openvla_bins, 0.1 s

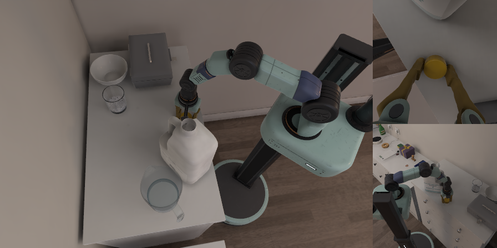R 0 -28 947, -4 48 87, -93 -35 15, 46. Camera 832, 4 -49 -87

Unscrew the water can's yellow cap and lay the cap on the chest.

128 128 128 128 128 128 158
